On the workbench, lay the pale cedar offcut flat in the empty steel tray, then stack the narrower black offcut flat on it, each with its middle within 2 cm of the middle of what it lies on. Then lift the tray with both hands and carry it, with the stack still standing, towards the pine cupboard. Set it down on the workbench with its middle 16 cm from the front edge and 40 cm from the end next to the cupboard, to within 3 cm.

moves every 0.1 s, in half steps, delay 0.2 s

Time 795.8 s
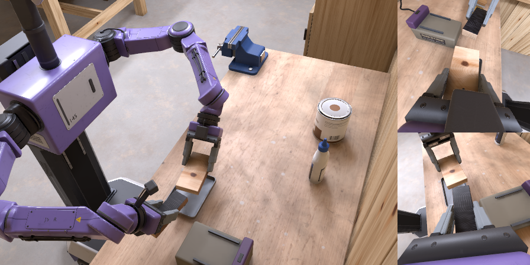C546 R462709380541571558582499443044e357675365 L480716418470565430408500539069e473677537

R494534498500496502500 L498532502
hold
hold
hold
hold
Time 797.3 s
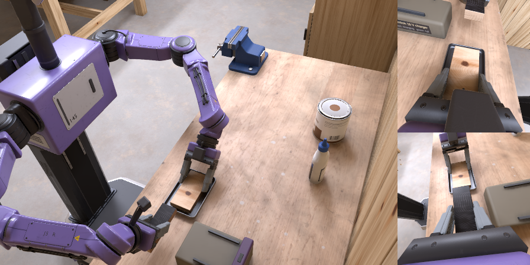C546 R456717376533571563588500453044e357677364 L477734415465564432411500546069e472687533

L500500500500500500510
L500500500500500500506
hold
hold
R505502512 L500484502
R516504533 L500458502
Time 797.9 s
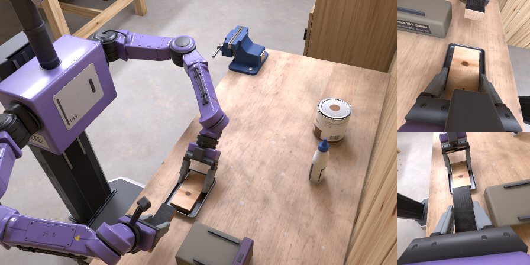C546 R456717376533571563588500453044e357677364 L477734415465564432411500547075e472687532

R533508562 L500438524506500498500
R547510589 L499438564516500493500
R554512604 L498448602523500488500e504436578
R555512612 L499462626527500486500e499440592
R552512606 L499474624527500486500
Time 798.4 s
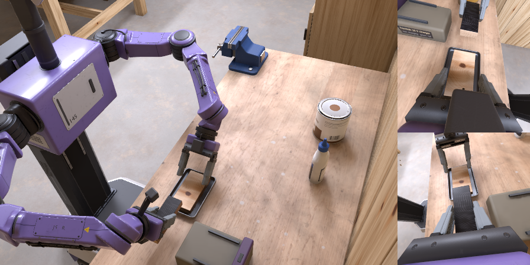C546 R461718385533571563588500453044e361678365 L477726419466567434411500546075e473680536

R549510597500500498500 L500482604525500488500
R544512583 L497488570518500493500
R537516571 L499496536
R528524554 L499500514504502500500
R519534535
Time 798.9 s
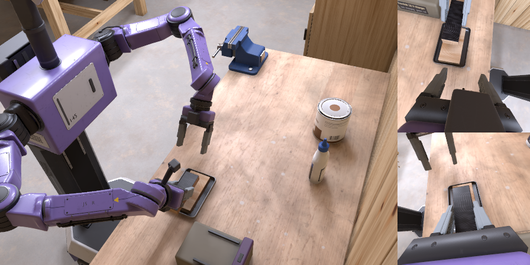C546 R473721408533571563589500454044e371678368 L477719443474581447411501546075e471669554

R509538515
R502534506 L498500498
R500522502
R498512500
hold
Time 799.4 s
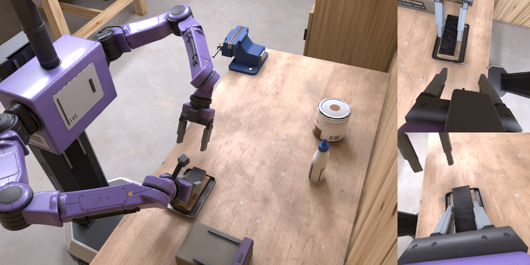C546 R477728415533571563589500454044e376681370 L477719445473582449411500546075e471669554

hold
R500502500500500500510 L500500500500500500460
L500500500502500500460
L500500500500500500460
L500498500500500500469
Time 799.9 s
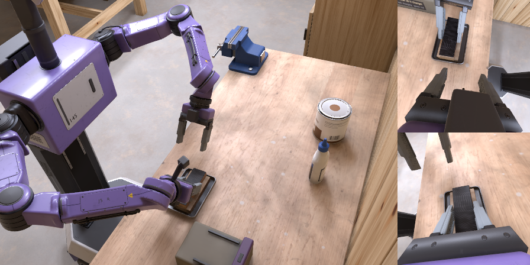C546 R477729415533570563589500453054e376682370 L477719445473582449411500546074e471668554

hold
hold
R500490500 L498502494
R500472500 L493504484
R486460495 L484508469
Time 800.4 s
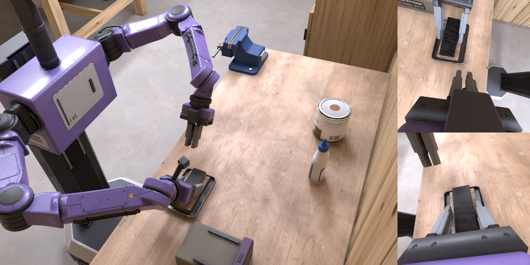C546 R477729415533570563589500453054e376682370 L477719445473582449411500546013e471668554

R459458487504500498500 L474510454
R434470477508500497500 L470514444e502502452
R418486470512500495500 L467514440e502506448
R420498472510500495500 L472512448e501506454
R434502479508500495500 L479508461e499502464
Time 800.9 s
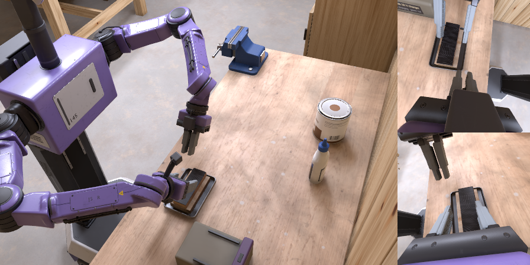C546 R471722414534569564588500453054e369680367 L473721438473582449411500546013e472668548

R457502489506498498500 L488506477e498498478
R480502496 Le499498490
L498502496
L500500500
hold
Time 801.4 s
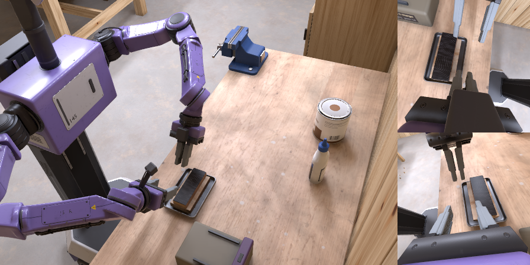C546 R458722409536564568589500454054e355682364 L469723429473582449411500546013e472669540

hold
R498498500500500500460
R500498500500500500460
R500500500500500500466
hold
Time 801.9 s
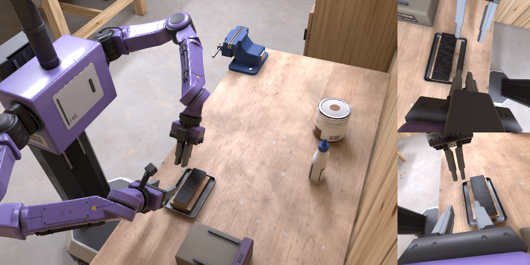C546 R458722409536564568589500454031e355682364 L469723429473582449411500546013e472668540

R500512500 L500512500
R498532502 L498532500
R498548502 L498548500
R498554502 L498554500
R498548500 L500548502e504524498
